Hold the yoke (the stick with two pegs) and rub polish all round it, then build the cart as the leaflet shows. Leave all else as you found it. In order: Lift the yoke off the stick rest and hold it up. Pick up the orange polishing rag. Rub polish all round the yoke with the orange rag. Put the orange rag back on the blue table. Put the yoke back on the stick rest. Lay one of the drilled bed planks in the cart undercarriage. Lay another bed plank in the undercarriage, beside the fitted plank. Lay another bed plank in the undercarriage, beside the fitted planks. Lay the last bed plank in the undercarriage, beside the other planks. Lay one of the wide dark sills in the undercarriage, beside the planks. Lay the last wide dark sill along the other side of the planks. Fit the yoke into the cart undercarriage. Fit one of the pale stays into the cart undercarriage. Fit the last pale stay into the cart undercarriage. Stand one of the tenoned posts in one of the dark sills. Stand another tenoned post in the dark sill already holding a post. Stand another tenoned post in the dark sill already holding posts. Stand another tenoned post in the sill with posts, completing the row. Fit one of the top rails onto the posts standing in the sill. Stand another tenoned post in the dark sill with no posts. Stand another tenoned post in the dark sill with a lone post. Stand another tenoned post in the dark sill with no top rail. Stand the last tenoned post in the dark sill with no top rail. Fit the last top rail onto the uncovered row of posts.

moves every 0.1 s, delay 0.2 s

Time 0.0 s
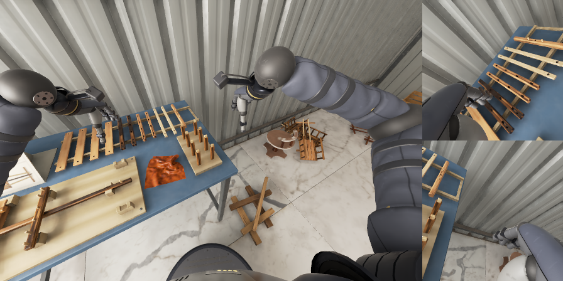C546 R526574350500600500489500599096t515488623i521606624m504606625r487607622l472604602e605550311 L414581345500600500511500401096t515512623i521394624m504394625r488393622l472396602e375578268

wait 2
Ri501500500r500489501l500498501
Ri502500500m501500500r500458494l502476507
Rm502500500r502437467l506446496
Rm502500500r503452448l507440467
Ri501500500l504464455
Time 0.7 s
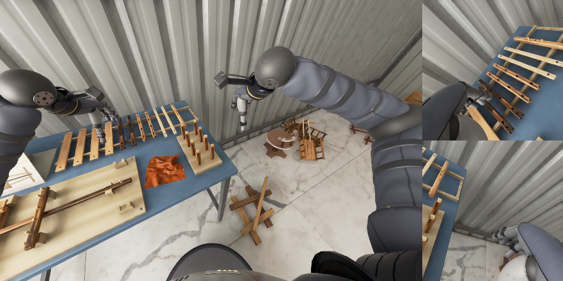C546 R526574350500600500489500599096t515488623i523605624m505606625r489548600l476560604e605550311 L414581345500600500511500401096t515512623i521394624m504394625r488393622l472396602e375578268

Rl501491467
Rl500501486
Rr500500495l501500495
R500497500l501501497 L500497500
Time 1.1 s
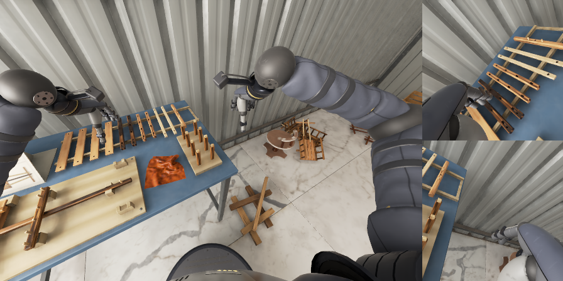C546 R526574350500600500489500599096t515488623i524605624m506606625r490540570l478538562e605550311 L414581345500600500511500401096t515512623i521394624m504394625r488393622l472396602e375578268

R500491500r500500498e500491500 L500491500e500491500
R500483500r500500499e500483500 L500483500e500483499
R500477499e500477500 L500476499e500477500
R500473499e499476500 L501473499e500476502
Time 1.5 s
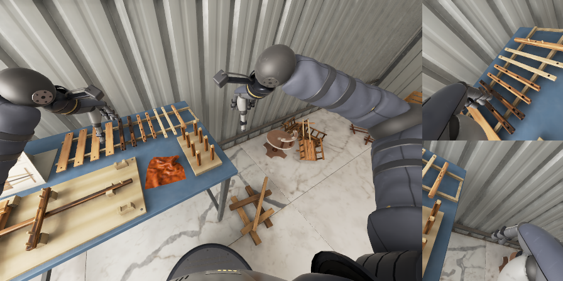C546 R526574350500600500489500599096t515488623i524605624m506606625r490540566l479539560e605551311 L414581345500600500511500401096t515512623i521394624m504394625r488393622l472396602e375579268

R500475500e499478500 L500476500e500478502
R500481500e500481500 L500481501e500482500
R500483500e500482500 L500482500e500482500
R500482500e500482500 L500482500e500482499
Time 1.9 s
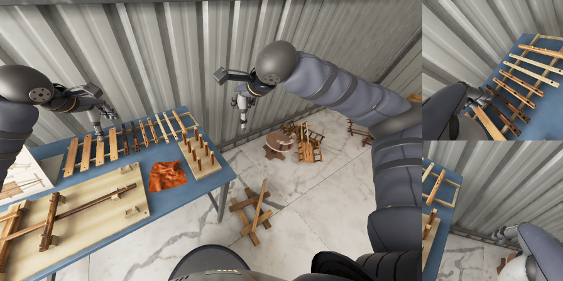C546 R526572350500600500489500599096t515488623i524605624m506606625r490540566l479539560e604550311 L414580345500600500511500401096t515512623i521394624m504394625r488393622l472396602e376578269

R500486500e501483499 L500486499e499483496
hold
hold
R500500500
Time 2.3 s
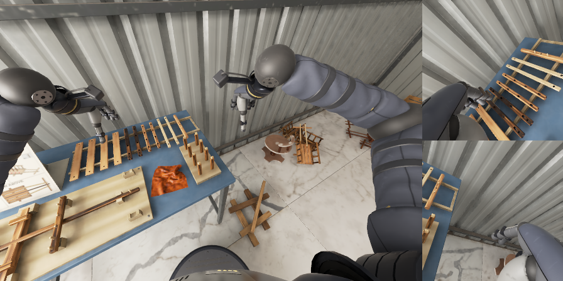C546 R526574350500600500489500599096t515488623i524605624m506606625r490540566l479539560e605550311 L414581345500600500511500401096t515512623i521394624m504394625r488393622l472396602e375578268

L500499501
hold
B500500499
B501500492
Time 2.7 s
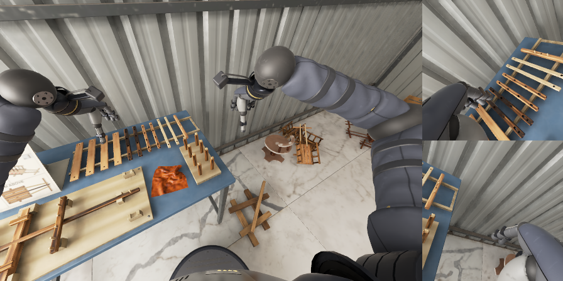C546 R526574350500600500489500599096t515488623i524605624m506606625r490540566l479539560e605550311 L414581345500600500511500401096t515512623i521394624m504394625r488393622l472396602e375578268

B502500479
R502500501 L501500501 B504500464
B505500452
L503500501 B506500442
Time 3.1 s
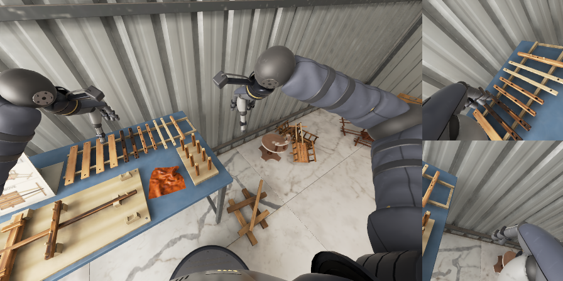C546 R526574350500600500489500599096t515488623i524605624m506606625r490540566l479539560e605550311 L414581345500600500511500401096t515512623i521394624m504394625r487393622l472396602e376578268

R502500499 B507500434
R501500499 L501499500 B508499429
B508499426
B508499427
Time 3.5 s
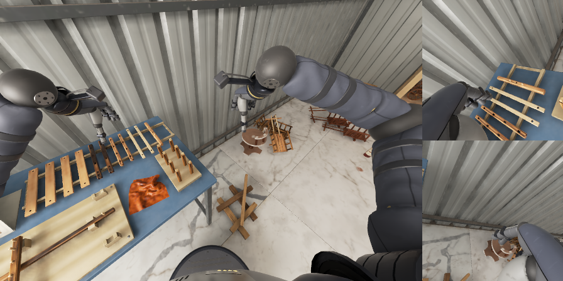C546 R526574350500600500489500599096t515488623i524605624m506606625r490540566l479539560e603550313 L414581345500600500511500401096t515512623i521394624m504394625r488393622l472396602e375578264

B507499432
B507500438
B506500447
B505500457
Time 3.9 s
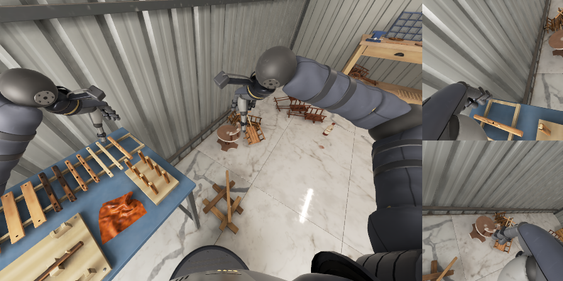C546 R526574350500600500489500599096t515488623i524605624m506606625r490540566l479539560e605550310 L414581345500600500511500401096t515512623i521394624m504394625r488393622l472396602e375578268

B503500470
L499500499 B501500484
R498499499 L498500498 B498500496
B490500501
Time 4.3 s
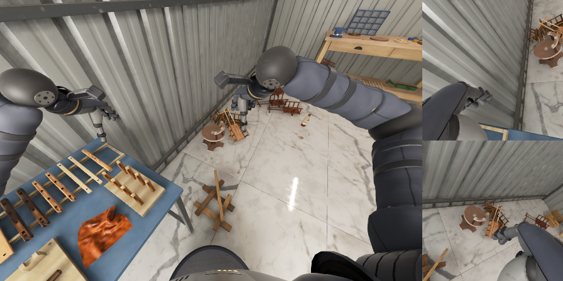C546 R526574350500600500489500599096t515488623i524605624m506606625r490540566l479539560e605550310 L414581345500600500511500401096t515512623i521394624m504394625r488393622l472396602e375578268

R498499499 B479500502
L500498497 B468500502
B458500503
B449500504
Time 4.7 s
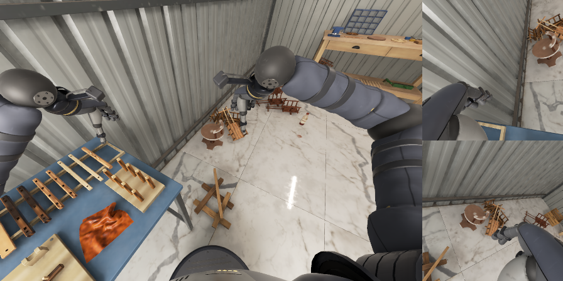C547 R526574350500600499489501599096t515488623i524605624m506606625r490540566l479539560e605550312 L414581345500600500511500401096t515512623i521394624m504394625r488393622l472396602e375578270

B443500504
B438500504
B435499504
B434499505
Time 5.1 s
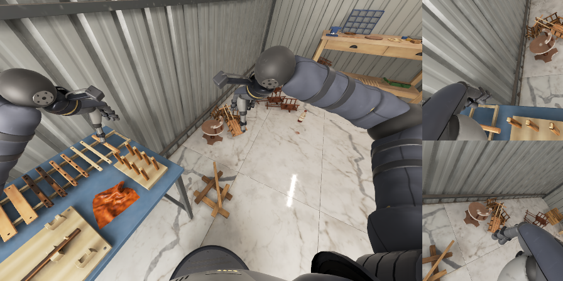C546 R526574350500600500489500599096t515488623i524605624m506606625r490540566l479539560e605550314 L414581345500600500511500401096t515512623i521394624m504394625r488393622l472396602e375578272

B435500503
B438500502
B443500503
B449500504
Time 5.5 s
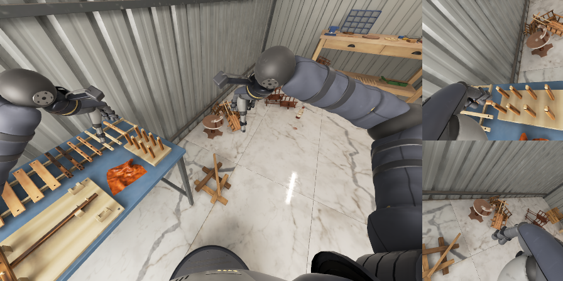C546 R526574350500600500489500599096t515488623i524605624m506606625r490540566l479539560e604550314 L414581345500600500511500401096t515512623i521394624m504394625r488393622l472396602e375578272

B458500503
B468500502
B478500501
B489500501
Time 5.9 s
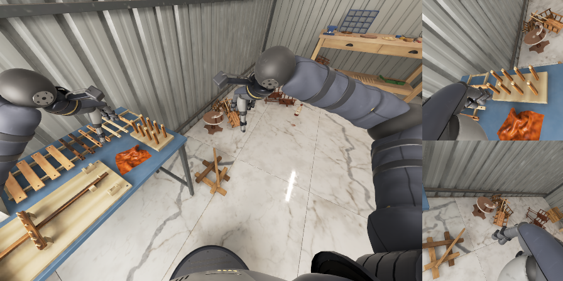C546 R526574350500600500489500599096t515488623i524605624m506606625r490540566l479539560e605550312 L414581345500600500511500401096t515512623i521394624m504394625r488393622l472396602e375578269

B499500503
B504500510
B507500520
L499500499 B510500531
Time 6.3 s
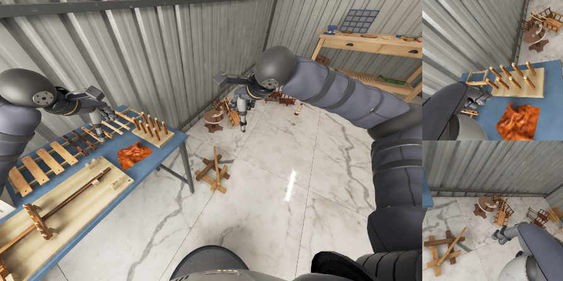C546 R526574350500600500489500599096t515488623i524605624m506606625r490540566l479539560e604550311 L414581345500600500511500401096t515512623i521394624m504394625r488393622l472396602e375578268

R498499499 B513500539
B515500547
L499501501 B518501555
B521501563
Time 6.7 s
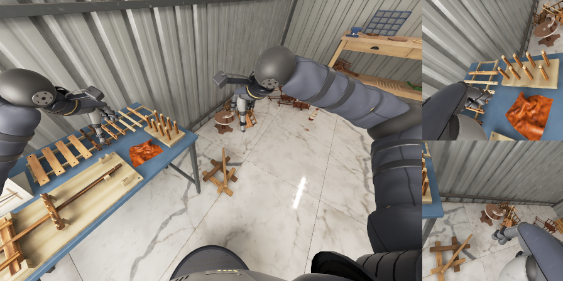C546 R526574350500600500489500599096t515488623i524605624m506606625r490540566l479539560e604550311 L413581345500600500511500401096t515512623i521394624m504394625r488393622l472396602e375578268

L498500500 B522501567
R498500500 B523501572
L499500499 B525502577
B526502580
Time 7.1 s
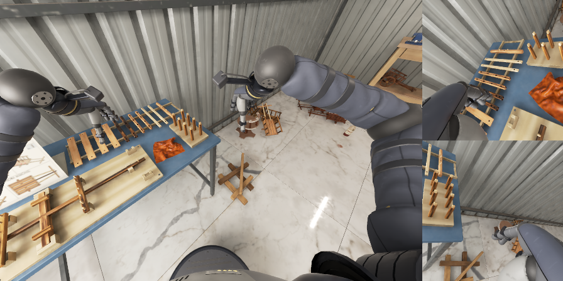C546 R525574350500600500489500599096t515488623i524605624m506606625r490540566l479539560e607550307 L413581345500600500511500401096t515512623i521394624m504394625r488393622l472396602e377578270

B526502580
B526502580
B526502579
B526502577
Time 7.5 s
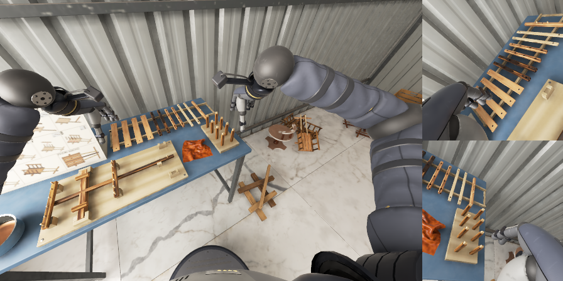C546 R525574350500600500489500599096t515488623i524605624m506606625r490540566l479539560e607550306 L413581345500600500511500401096t515512623i521394624m504394625r488393622l472396602e377578270

B525502574
B523502570
B521501564
B519501557
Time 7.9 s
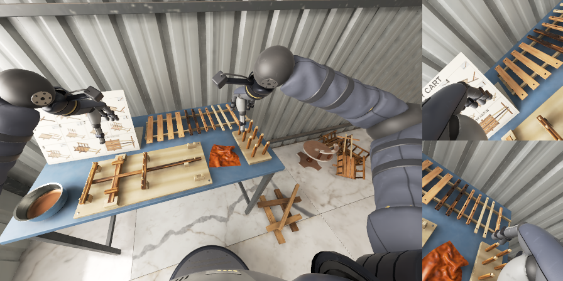C546 R525574350500600500489500599096t515488623i524605624m506606625r490540566l479539560e604550311 L413581345500600500511500401096t515512623i521394624m504394625r488393622l472396602e375578267

L501499499 B516501550
B514501543
R501500499 B511501534
L501499500 B508501525
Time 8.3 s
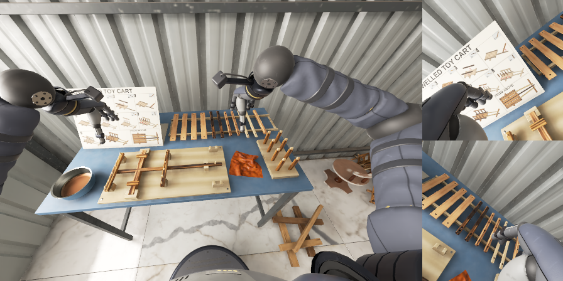C546 R525574350500600500489500599096t515488623i524605624m506606625r490540566l479539560e604550311 L413581345500600500511500401096t515512623i521394624m504394625r488393622l472396602e375578267

R502499499 B505501515
R503499499 L502499500
hold
hold
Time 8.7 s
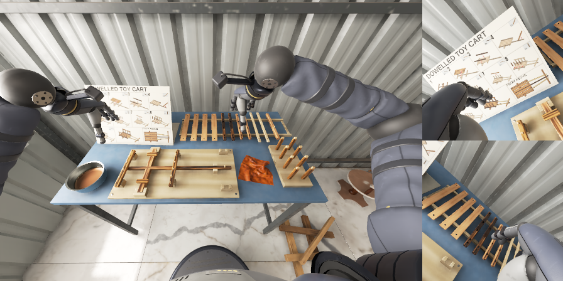C546 R526574350500600500489500599096t515488623i524605624m506606625r490540566l479539560e605550311 L414581345500600500511500401096t515512623i521394624m504394625r488393622l472396602e376578268

hold
R499500500
hold
hold
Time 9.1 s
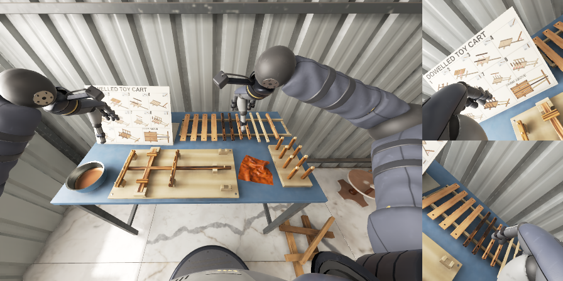C546 R526574350500600500489500599096t515488623i524605624m506606625r490540566l479539560e605550311 L414581345500600500511500401096t515512623i521394624m504394625r488393622l472396602e376578268

hold
R513504508500506500500t500508501i500489501m500492500 L518506499500503500500t500492501i500508501m500508500r500508500l500506503 B500500500
R525509517500512500500t500512501i500485501m500488500 L537513499500506500500t500489501i500512501m500512500r500512500l500509505
R531515521500516500500t500513501i500487500m500488500 L548516499500509500500t500488501i500513500m500512500r500512500
R531517521500517500500t500512500i500489500m500488500 L551516499500510500500t500488500i500511500m500512500r500512500l501506503
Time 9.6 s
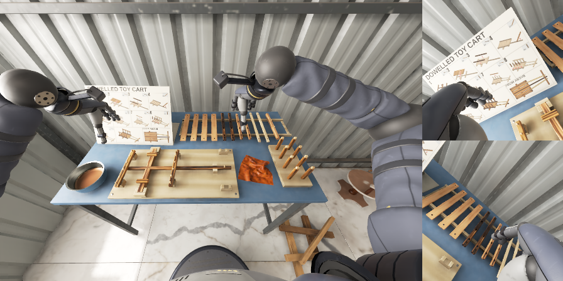C546 R531576354500600500498500600086t515495624i524594626m506599625r490540566l479539560e607551309 L422584345500600500506500400088t515505624i521403626m504401625r488401622l472401605e378580271

R528517520500518500500t500513500i500488500m500488500 L552517498500511500500t500496500i500501500m500501500r500507500l501506502
R526517518500518500500t500512500i500488500m500488500 L551518498500511500500t500485500i500507500m500504500r500506500l500507502
R526518517500518500500t500512500i500488500m500488500 L551518498500511500500t500498500i500501500m500501500l500504501
R526518517500518500500t500510500i500489500m500488500 L551517498500512500500t500487500i500507500m500505500
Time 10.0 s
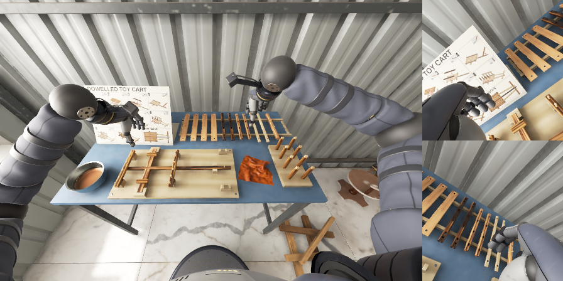C546 R544583362500600499524501597055t515511624i524579625m506583625r490540566l479539560e610555307 L444591344500600500490500400068t515493625i521412625m504409625r488412622l473412610e387586279

R525518517501518499500t500509500i500495500m500488500e501504499 L552517498500512499500t500503500i500501500
R524518517501518499500t500508500i500496500m500495500e500502500 L552517498500512499500m500503500l500501500
R523518517500518500500t500503500m500496500e497505502 L551518498500513500500l499497499
R523517516500518500500t500499500i500499500m500499500 L551518499500513500500i500499500
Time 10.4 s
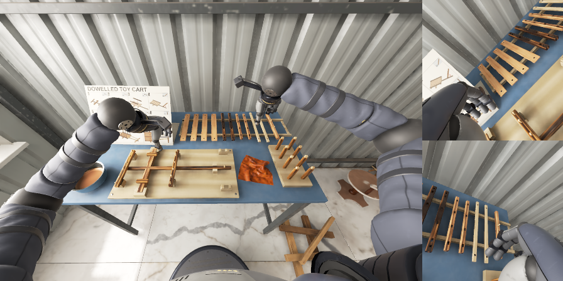C546 R555591370500600500550500587032t515523625i524570625m506569625r490540566l479539560e610557306 L466599343500600500472500404060t515489625i521416625m504414625r488414622l474417611e398592287

R523518516500518500500t500505499i500496499m500496499r500500499l500500499 L551517499500512499500
R523519516500518500500t500502500i500499500m500499500r500501500l500499500 L551517498500512499500
R523518516501518499500t500504499i500498499m500498499l500500499 L551517498501513500500
R523518515501518499500t500499500i500502500m500501500l500500501 L551518498501513500500
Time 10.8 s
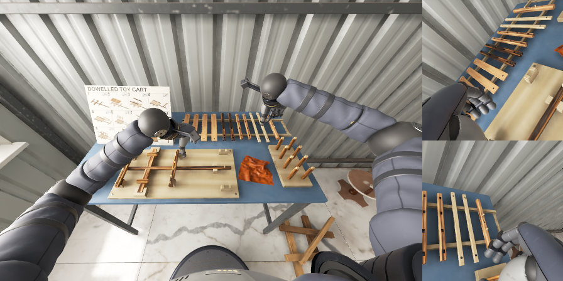C546 R564599376499600499569501572026t515526624i524566625m506567625r490540566l479539559e609560307 L486606342500600499457499410062t515492625i521415625m504415625r488414622l473416611e412596293

R523519515500518500500 L551517498500512499500
R523520516500518500500r500499500 L551517498500512499500
R523520516500518500500 L551518498500512500500
R523520516501518500500 L551518499500511500500
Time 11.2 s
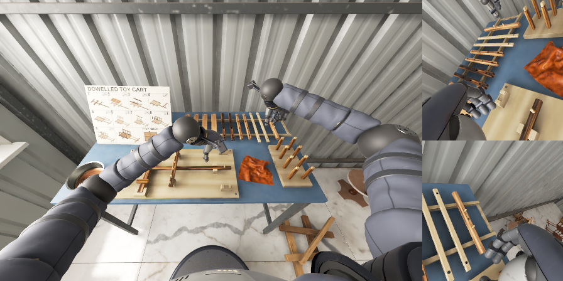C546 R574607383499600499586501551026t515526624i524568625m506567625r490541566l479539560e605564310 L509614342500600499440499420062t515492625i521415625m504415625r488414622l473416611e427598298

R523522517501518499500e485505509 L551517499501511499500e535499506
R524523517500518499500 L551517498501511499500e532492509
R524523517500517500500 L551517498500511499500e530481513
R523525516500516500500 L548516499500510499500e529473515
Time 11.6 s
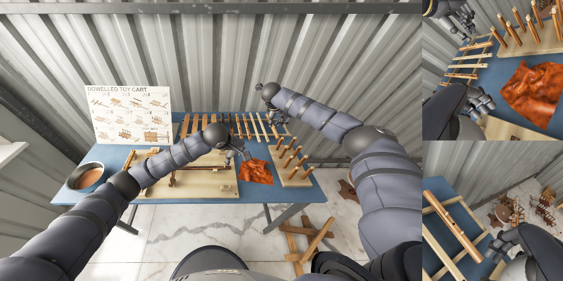C546 R584616390500600500597500525027t515526624i524568625m506567625r490540566l479539560e598566314 L531622341499600500427499432062t515492625i521415625m504415625r488414622l473416611e443597301

R519524513501514499500 L540514500501507499500e525474512
R513520509501510499500 L529510500501505499500e520478509
R506511504501505500500 L515505500e511487505
hold
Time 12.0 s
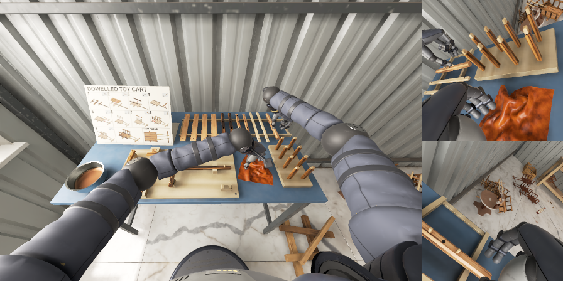C546 R594627397500600500600500502027t515526624i524568625m506567625r490540566l479539560e587570318 L551629340499600500419500442062t515492625i521415625m504415625r488414622l473416611e454586306

hold
R499499500500500499500
R500500500
hold
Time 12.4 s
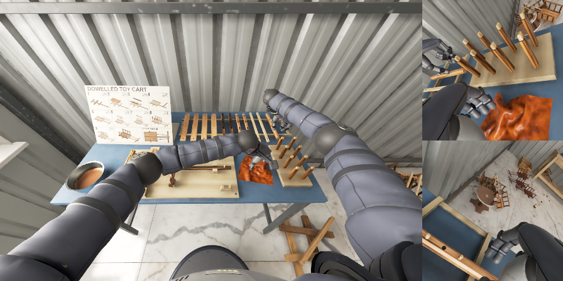C546 R595629397500600500600500500027t515526624i524568625m506567625r490540566l479539560e586570319 L553629340500600500418500443062t515492625i521415625m504415625r488414622l473416611e455585307

R500501499
R500510499
R500519498
R499520499
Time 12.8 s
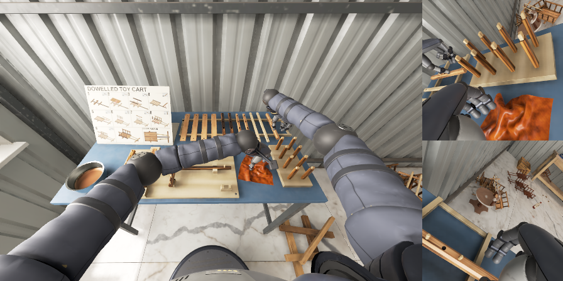C546 R595629397500600500600500500027t515526624i524568625m506567625r490540566l479539560e586571319 L553629340500600500418500443062t515492625i521415625m504415625r488414622l473416611e455585306

R500516500
R500509500
hold
hold
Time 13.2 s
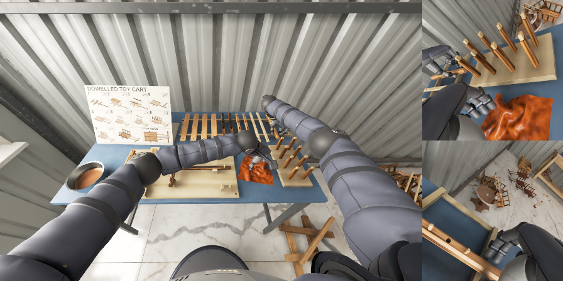C546 R595637397500600500600500499027t515526624i524568625m506567625r490540566l479539560e584574318 L553629340500600500418500443062t515492625i521415625m504415625r488414622l473416611e455585306

Rt500503500i500497500m500497500
Rt500504500i500496500m500496500
Rt500504500i500496500m500496500
Rt500504500i500496500m500496500
Ri500496500m500496500
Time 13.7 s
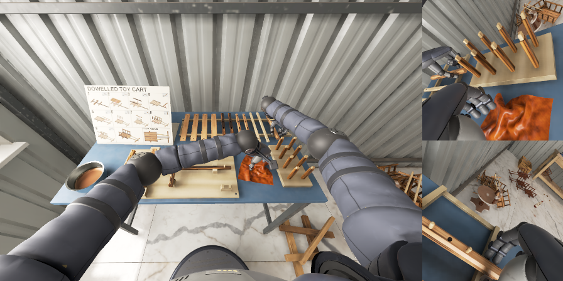C546 R595637397500600500600500500020t515529624i524564625m506564625r490540566l479539560e584574318 L553629340500600500418500443062t515492625i521415625m504415625r488414622l473416611e455585306

Rt500503500i500496500m500496500
Rt500499500i500496500m500501500
Rt500501500i500501500m500499500
Rt501509498i499497499m500496498r500501499l500500499
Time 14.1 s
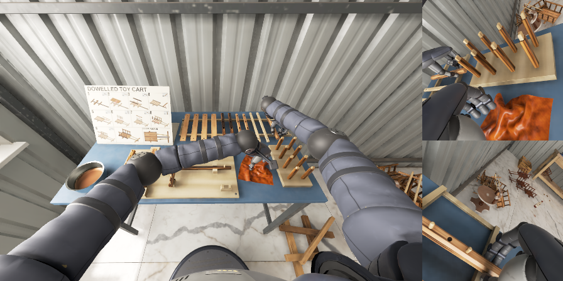C546 R595637397500600500600500500016t515530624i524561625m506561625r490540566l479539560e584574318 L553629340500600500418500443062t515492625i521415625m504415625r488414622l473416611e455585306

Rt501517495i499494498m500492497r500500497l500500497
R500498500t502521493i498490497m500490496l501500497
R500490500r500500497
R500480499i498490496m499489495r500500497l501501497
R500468497500497500500r500500497
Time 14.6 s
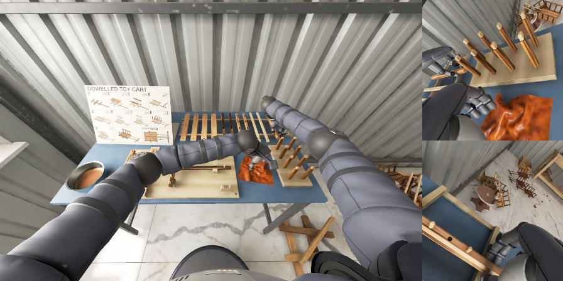C546 R595637397500600500600500500012t515533624i523560625m507560625r490540563l479539557e585573318 L553629340500600500418500443062t515492625i521415625m504415625r488414622l473416611e455585306

R501458494500493500500t502520493m499490496r500500497l500500498
R501454491500490500500i499490497r500500497l500500498e531479490
R500453490500489501500
R499453489499489501500r499501498l500501498
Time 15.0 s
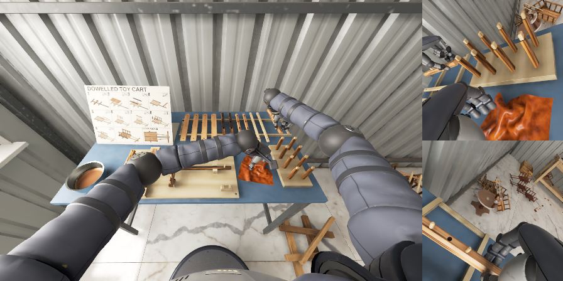C546 R595619395501600501600499509012t515533624i523560625m506560625r491540559l479540554e595567315 L553629340500600500418500443062t515492625i521415625m504415625r488414622l473416611e455585306

R499455489499490500500
R500464490500492500500
R500473491500495500500r500501499l500501499
R500485495
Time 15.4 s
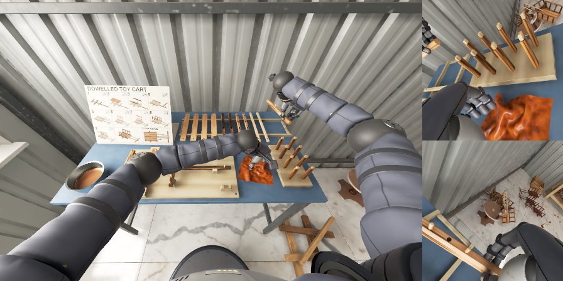C546 R595600390500600500597500524012t515533624i524560625m506560625r490541557l479541552e604559311 L553629340500600500418500443062t515492625i521415625m504415625r488414622l473416611e455585307

hold
R500500500r500502499
hold
L500501500
